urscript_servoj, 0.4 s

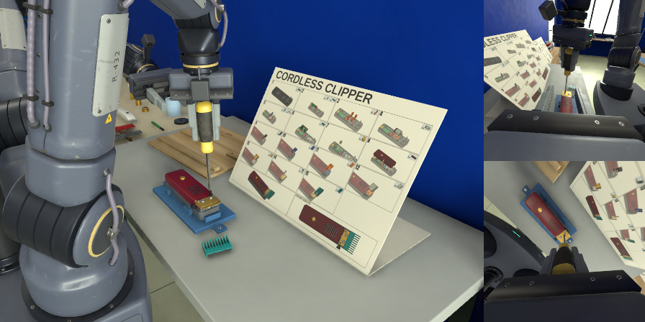R joints -35 16 1 108 -17 70 -11, 344 -59 195, 0 0 -100, 82 -57 0, 29. L joints 67 25 61 121 38 60 60, 355 103 215, 0 -97 -26, -100 0 0, 42. Torso joints 532. Base. Camera 17 -665 469, 50 74 -44, 82 -57 -3
servoj([-0.6146, 0.2708, 0.0198, 1.8842, -0.3039, 1.2147, -0.1893]) # right
rq_move(188) # right
servoj([1.1645, 0.4446, 1.0691, 2.1065, 0.6635, 1.0476, 1.0469]) # left
rq_move(159) # left
set_torso([0.532])
set_base([0.000, 0.000, 0.0000])

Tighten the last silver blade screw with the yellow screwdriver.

servoj([-0.5081, 0.2662, 0.1556, 1.8917, -0.3399, 1.2229, -1.0482]) # right
rq_move(228) # right
set_base([0.000, 0.000, 0.0004])
